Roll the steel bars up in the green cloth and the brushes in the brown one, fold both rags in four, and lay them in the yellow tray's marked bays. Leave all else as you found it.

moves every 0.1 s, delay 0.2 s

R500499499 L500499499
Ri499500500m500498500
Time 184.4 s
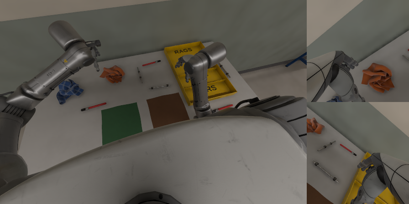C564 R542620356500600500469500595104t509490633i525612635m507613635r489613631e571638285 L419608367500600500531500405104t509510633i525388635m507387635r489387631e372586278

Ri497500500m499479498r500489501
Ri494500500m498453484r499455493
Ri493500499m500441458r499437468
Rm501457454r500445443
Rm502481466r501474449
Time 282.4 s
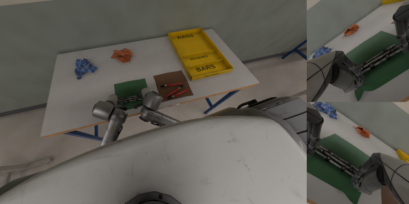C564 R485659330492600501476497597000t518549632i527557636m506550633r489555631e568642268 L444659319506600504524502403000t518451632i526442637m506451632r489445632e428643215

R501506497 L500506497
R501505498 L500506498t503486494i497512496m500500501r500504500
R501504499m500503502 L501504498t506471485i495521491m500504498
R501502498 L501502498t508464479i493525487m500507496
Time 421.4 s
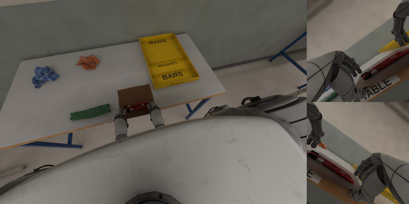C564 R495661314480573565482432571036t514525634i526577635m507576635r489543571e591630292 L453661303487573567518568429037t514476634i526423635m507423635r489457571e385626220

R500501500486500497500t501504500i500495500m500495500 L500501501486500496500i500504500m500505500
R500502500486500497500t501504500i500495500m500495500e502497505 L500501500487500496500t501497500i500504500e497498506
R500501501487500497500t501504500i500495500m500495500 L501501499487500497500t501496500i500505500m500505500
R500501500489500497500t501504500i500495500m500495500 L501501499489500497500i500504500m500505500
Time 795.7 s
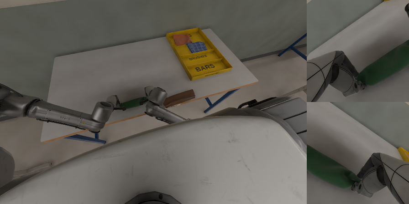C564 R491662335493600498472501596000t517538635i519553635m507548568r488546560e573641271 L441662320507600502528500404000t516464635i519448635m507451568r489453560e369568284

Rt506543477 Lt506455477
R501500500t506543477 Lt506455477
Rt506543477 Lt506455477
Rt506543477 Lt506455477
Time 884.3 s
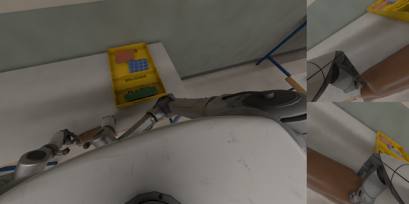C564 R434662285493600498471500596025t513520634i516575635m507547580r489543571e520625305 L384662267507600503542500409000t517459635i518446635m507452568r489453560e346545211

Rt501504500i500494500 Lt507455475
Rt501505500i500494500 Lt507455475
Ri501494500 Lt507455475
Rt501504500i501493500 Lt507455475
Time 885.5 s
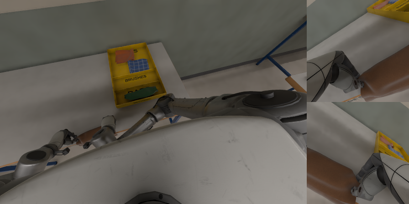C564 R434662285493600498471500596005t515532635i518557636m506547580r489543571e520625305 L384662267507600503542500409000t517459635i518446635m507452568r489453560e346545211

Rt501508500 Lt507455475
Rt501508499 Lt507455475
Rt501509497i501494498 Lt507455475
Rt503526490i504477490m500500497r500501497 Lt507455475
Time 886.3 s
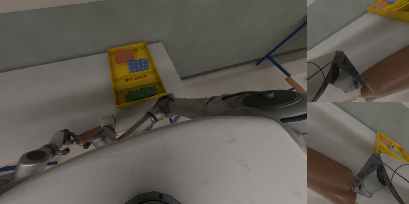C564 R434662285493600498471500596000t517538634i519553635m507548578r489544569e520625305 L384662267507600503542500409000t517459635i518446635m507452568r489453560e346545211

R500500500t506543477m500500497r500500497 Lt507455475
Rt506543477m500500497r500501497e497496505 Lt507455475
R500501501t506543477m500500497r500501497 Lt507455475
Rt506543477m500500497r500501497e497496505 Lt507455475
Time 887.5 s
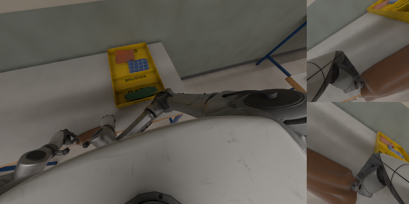C564 R434661285493600498471500596000t517539634i518554635m507549568r489546560e518620310 L384662267507600503542500409000t517459635i518446635m507452568r489453560e346545211

Rt506543477 Lt507455475
Rt506543477 Lt507455475
R500501501t506543477 Lt507455475
Rt506543477 Lt507455475
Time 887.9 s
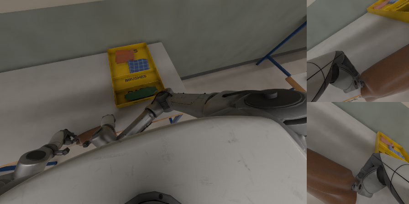C564 R434661286493600498471500596000t517539634i518554635m507549568r489546560e518620311 L384662267507600503542500409000t517459635i518446635m507452568r489453560e346545211

Rt506543477 Lt507455475
Rt506543477 Lt507455475
Rt506543477 Lt507455475
Rt506543477 Lt507455475
Rt506543477 Lt507455475
Rt506543477 Lt507455475
Rt506543477 Lt507455475
Rt506543477 Lt507455475
Rt506543477 Lt507455475
Rt506543477 Lt507455475
Rt506543477 Lt507455475
Rt506543477 Lt507455475
Rt506543477 Lt507455475
Rt506543477 Lt507455475
Rt506543477 Lt507455475
Rt506543477 Lt507455475
Rt506543477 Lt507455475
R501500501t506543477 L501499501t507455475
R501500502t506543477 L500499502t507455475
R500500503t506543477i509459473 L500499504t507455475
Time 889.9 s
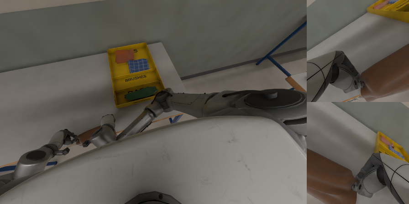C564 R433661286493600498471500596000t517539634i518554635m507549568r489546560e518620311 L384662268507600503542500409000t517459635i518446635m507452568r489453560e346545211

R499499504500501500500t506543477 L500498505t507455475
R499499505t506543477e497495504 L499498507500501501500t507455475
R500499505t506543477e495492508 L499498507t507455475
R500498505500501500500t506543477e495490509 L499498507500501500500t507455475
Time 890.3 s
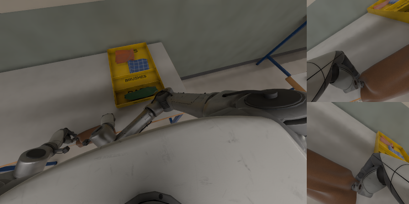C564 R433661288493600498472500596000t517539634i518554635m507549568r489546560e518619312 L384661270506600503541500409000t517459635i518446635m507452568r489453560e346545211

R499498505t506543477e494491508 L499498507t507455475
R499498505500501500500t506543477e495490508 L498498507500501500500t507455475
R499498506t506543477e495491509 L499498507t507455475
R499498506500501500500t506543477e495490509 L499498507501501500500t507455475
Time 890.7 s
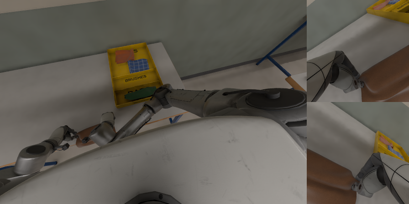C564 R432661290494600498473500596000t517539634i518554635m507549568r489546560e516616315 L383661273507600502540500408000t517459635i518446635m507452568r489453560e346545213

R500499506t506543477e495491508 L499499507t507455475
R500498505500501500500t506543477e497492506 L498498507500501501500t507455475
R499498505t506543477 L499498508t507455475
R499498506500501501500t506543477 L499498508500501500500t507455475
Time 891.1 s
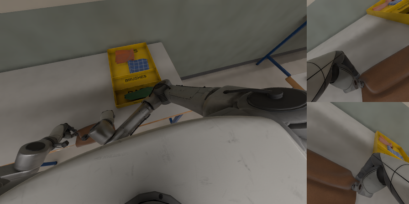C564 R432661293494600498474501597000t517539634i518554635m507549568r489546560e515612319 L382661276507600503539500408000t517459635i518446635m507452568r489453560e346545214

R500498506t506543477 L499498507t507455475
R500498505t506543477 L499497506500501500500t507455475
R499498505501501500500t506543477 L499497507t507455475
R499497506t506543477 L499497508t507455475
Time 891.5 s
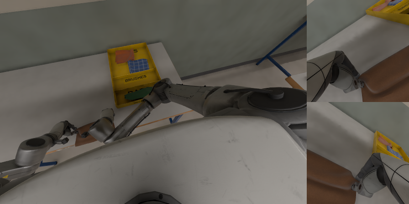C564 R431660295493600498475501597000t517539634i518554635m507549568r489546560e515611320 L381660279507600502538500407000t517459635i518446635m507452568r489453560e346544215

R499497506t506543477 L499497508501501500500t507455475
R500497505t506543477 L499497507t507455475
R500498504500501500500t506543477 L499497506500501500500t507455475e500497507
R500498504t506543477 L500498504t507455475e499497505
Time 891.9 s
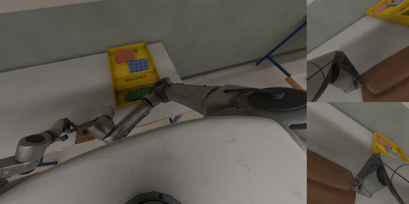C564 R430660298493600498476500597000t517539634i518554635m507549568r489546560e515611320 L380660283507600503537500407000t517459635i518446635m507452568r489453560e346544216

R500498503t506543477 L500498503500501501500t507455475e500500503
Rt506543477 Lt507455475
Rt506543477 L501498501t507455475
Rt506543477 Lt507455475
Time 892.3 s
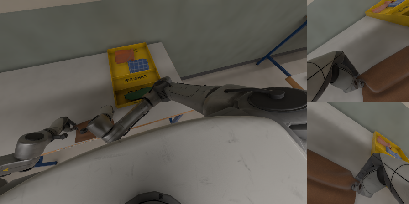C564 R430659299493600498477500597000t517539634i518554635m507549568r489546560e515610321 L379659284506600502536500407000t517459635i518446635m507452568r489453560e346543217

Rt506543477 Lt507455475
Rt506543477 Lt507455475
R501498500t506543477 L501498499t507455475
R501496501t506543477 L501496500t507455475
R501493501t506543477 L501493501t507455475i510542472
R501491501500501500500t506543477 L501491502t507455475
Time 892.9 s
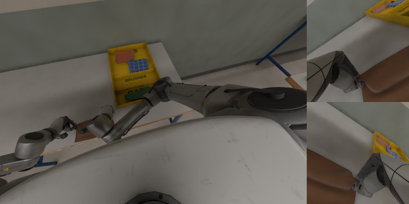C564 R430659299493600498477500597000t517539634i518554635m507549568r489546560e515610321 L379659284506600502536500407000t517459635i518446635m507452568r489453560e346543217

R500490501t506543477 L500490502500501500500t507455475
R500489501t506543477e496494504 L500489502t507455475
R500489502t506543477 L500488502t507455475
R501489502t506543477 L501488502t507455475
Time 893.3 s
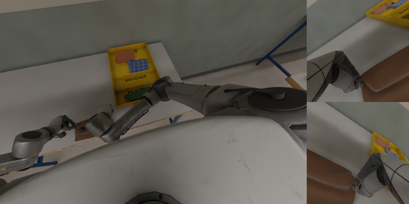C564 R430655300493600498478500597000t517539634i518554635m507549568r489546560e514609322 L379656285506600502535500406000t517459635i518446635m507452568r489453560e346540216

R501489501t506543477 L501489501t507455475
R501488500t506543477 L501489501t507455475
R501488501t506543477 L501488501t507455475
R501488501t506543477 L500488501500501500500t507455475
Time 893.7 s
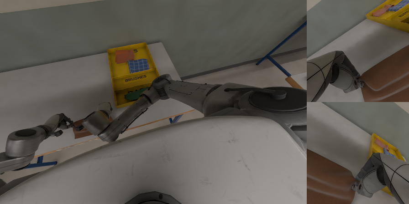C564 R429651301493600498478500597000t517539634i518554635m507549568r489546560e514607323 L379651286506600502535500406000t517459635i518446635m507452568r489453560e346537214

R501489501t506543477 L500488501t507455475
R501489501t506543477 L501489502t507455475
R501489502t506543477 L502489502t507455475
R502489502t506543477 L502489502t507455475
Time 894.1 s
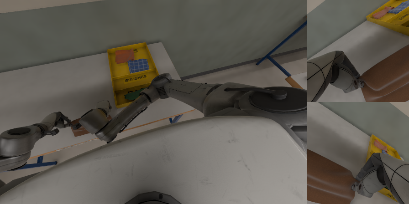C564 R429647302493600498478500597000t517539634i518554635m507549568r489546560e513606324 L379647287507600502534500406000t517459635i518446635m507452568r489453560e347534212

R502489502t506543477e497491506 L502488502t507455475
R502489502t506543477e496487509 L502488503t507455475
R502489502t506543477e496486510 L502489503500501500500t507455475
R502490502t506543477e496488509 L502490502t507455475
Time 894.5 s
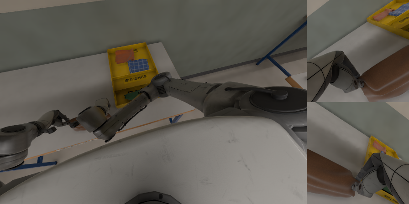C564 R429642303493600498478500597000t517539634i518554635m507549568r489546560e512603326 L379642288507600502534500406000t517459635i518446635m507452568r489453560e347532211

R502491502t506543477e496488508 L502491501t507455475
R502493501t506543477e497488507 L502493501t507455475
Rt506543477e498491505 Lt507455475
Rt506543477 Lt507455475
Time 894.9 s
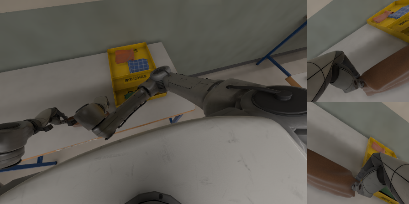C564 R430638304493600499478500597000t517539634i518554635m507549568r489546560e511598329 L379639289507600502533500406000t517459635i518446635m507452568r489453560e348530209

Rt506543477 Lt507455475
Rt506543477 Lt507455475
Rt506543477 Lt507455475
Rt506543477 Lt507455475
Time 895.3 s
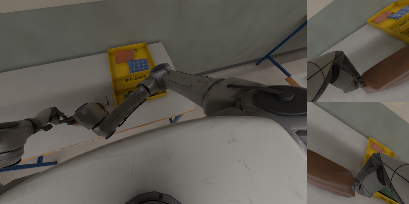C564 R430638304493600498478500597000t517539634i518554635m507549568r489546560e511597330 L379638289507600502533500406000t517459635i518446635m507452568r489453560e348530209

Rt506543477 Lt507455475
Rt506543477 Lt507455475
Rt506543477 Lt507455475
Rt506543477 Lt507455475
R502497500t506543477 L502497500t507455475
R503495501t506543477e500492506 L503495501t507455475
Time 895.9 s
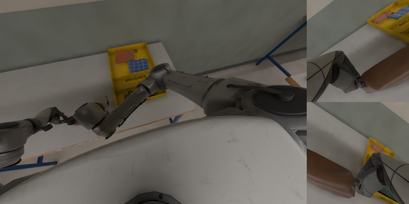C564 R430638304493600498478500597000t517539634i518554635m507549568r489546560e511597330 L379638289507600502533500406000t517459635i518446635m507452568r489453560e348530209

R506491504t506543477e500484512 L505491503t507455475
R508488506500499500500t506543477e501478516 L508487505t507455475
R509486508t506543477e503474518 L510485507t507455475
R510484509500499500500t506543477e504471519 L511484508t507455475
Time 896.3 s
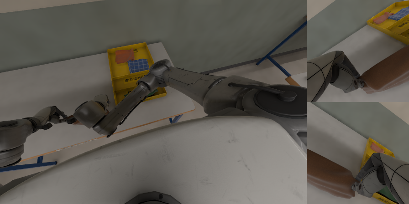C564 R432635305493600499477500597000t517539634i518554635m507549568r489546560e512592334 L381635291507600502533500406000t517459635i518446635m507452568r489453560e348529209

R511485511t506543477e505470519 L511486510501499500500t507455475
R511488513t506543477e507470518 L512488512t507455475
R511491515t506543477e509469518 L512490514t507455475
R512492516t506543477e510469517 L512492515t507455475
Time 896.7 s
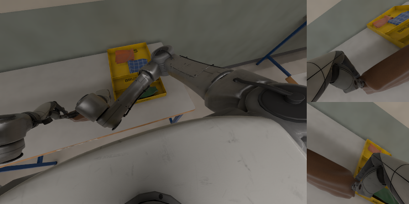C564 R435630310493600499476500597000t517539634i518554635m507549568r489546560e514580342 L385630295507600503534500406000t517459635i518446635m507452568r489453560e348528212

R513494517t506543477e511469515 L512494516t507455475e499501522
R512493516t506543477e513474513 L512493517t507455475e499501523
R512494516t506543477e515482511 L512493517500500501500t507455475
R512494516t506543477e517490509 L513494516t507455475
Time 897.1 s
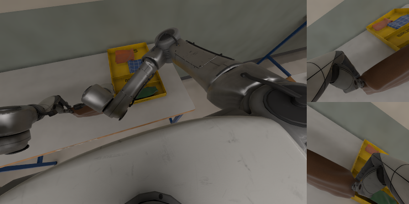C564 R440627317493600499476500597000t517539634i518554635m507549568r489546560e518568348 L389627302507600503534500406000t517459635i518446635m507452568r489453560e347529220

R512495517t506543477 L513495516t507455475
R513497517t506543477 L513497517t507455475
R513499517t506543477 L512498517t507455475
R513499517t506543477 L512498517t507455475
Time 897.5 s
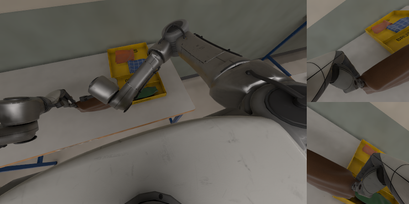C564 R444626324493600498476500597000t517539634i518554635m507549568r489546560e526564351 L394626309507600502534500406000t517459635i518446635m507452568r489453560e347530229

R513499517t506543477 L513498517t507455475
R513499516t506543477 L513499517t507455475
R513499517t506543477 L513499516t507455475
R512499517t506543477e518492505 L513499516t507455475
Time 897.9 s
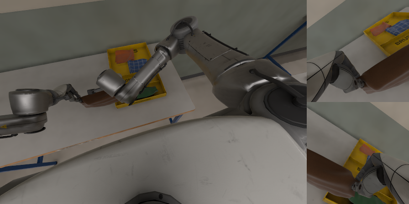C564 R449626332493600498476500597000t517539634i518554635m507549568r489546560e534563353 L399626316507600502534500406000t517459635i518446635m507452568r489453560e347532238

R512499517t506543477 L513498517t507455475e505501525
R513498517t506543477 L513499517t507455475e506500526
R513499517t506543477 L513499517t507455475
R513499517t506543477e521501502 L513498517t507455475
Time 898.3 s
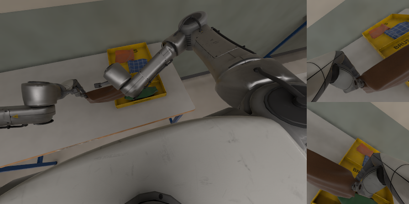C564 R454626339493600498476500597000t517539634i518554635m507549568r489546560e542560355 L404626324507600502534500406000t517459635i518446635m507452568r489453560e349533248

R513499516t506543477e522505501 L512498517t507455475
R513499517t506543477 L512499516t507455475
R510499513t506543477 L510499512t507455475
R505499506t506543477 L506498506t507455475
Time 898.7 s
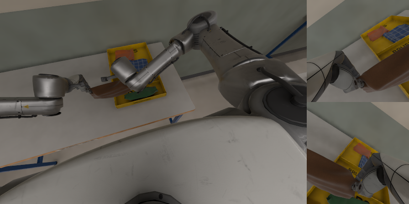C564 R459626346493600498476500597000t517539634i518554635m507549568r489546560e550561356 L408626331507600502534500406000t517459635i518446635m507452568r489453560e352534257

Rt506543477 Lt507455475
Rt506543477 Lt507455475
Rt506543477 Lt507455475
Rt506543477 Lt507455475
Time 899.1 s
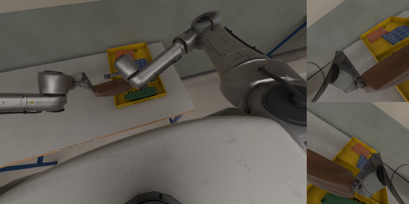C564 R460626348493600498476500597000t517539634i518554635m507549568r489546560e551561356 L410625333506600503534500406000t517459635i518446635m507452568r489453560e352534259

Rt506543477 Lt507455475
R502499501t506543477 L502499501t507455475
R506499506t506543477 L506499506t507455475
R511499513t506543477 L510499513t507455475
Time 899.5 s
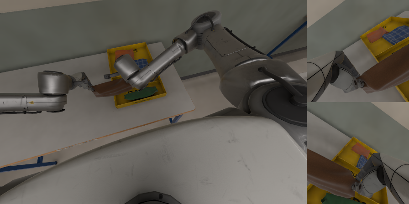C564 R460626348493600498476500597000t517539634i518554635m507549568r489546560e551560356 L410626333506600503534500406000t517459635i518446635m507452568r489453560e352534259

R513499517t506543477 L513499517t507455475
R513499518t506543477 L513499517t507455475
R513499516t506543477 L513499516t507455475e510498521
R513499516t506543477 L512498517t507455475e511499521
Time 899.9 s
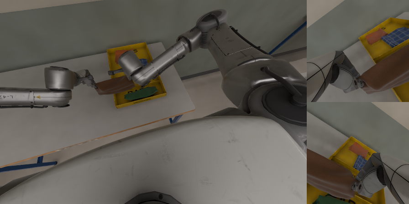C564 R464626355493600498476500597000t517539634i518554635m507549568r489546560e558559356 L414626339506600502534500406000t517459635i518446635m507452568r489453560e355535266

R512499516t506543477 L513498517t507455475e512501521
R513499517t506543477 L513499516t507455475
R513499517t506543477 L513499516t507455475
R513499517t506543477e514493499 L512498517t507455475
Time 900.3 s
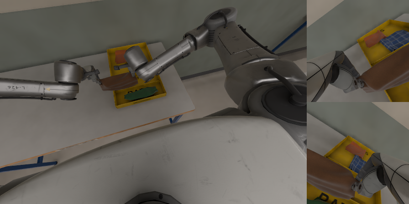C564 R469626362493600498476500597000t517539634i518554635m507549568r489546560e564557355 L419626347507600502534500406000t517459635i518446635m507452568r489453560e360535274

R512499517t506543477 L512498517t507455475
R512499516t506543477 L512498517t507455475
R512499516t506543477 L512499516t507455475
R512499517t506543477 L512499516t507455475
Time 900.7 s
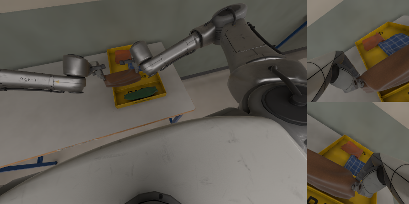C564 R474626369493600498476500597000t517539634i518554635m507549568r489546560e570555355 L423625354506600502534500406000t517459635i518446635m507452568r489453560e364536281

R512499517t506543477 L512499516t507455475e514501517
R512499516t506543477 L512499517t507455475e514498517
R512499516t506543477 L512499517t507455475
R512500517t506543477 L511500516t507455475
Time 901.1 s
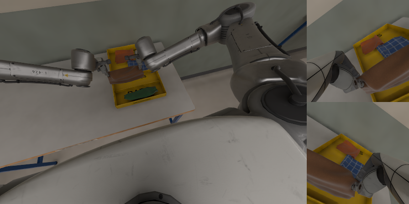C565 R479626377493600498476500597000t517539634i518554635m507549568r489546560e575554354 L428626361506600502534500406000t517459635i518446635m507452568r489453560e369536287

R511501517t506543477 L510502516t507455475
R510502517t506543477 L510503516t507455475
R509504517t506543477 L510504517t507455475
R509506516t506543477 L509505517t507455475
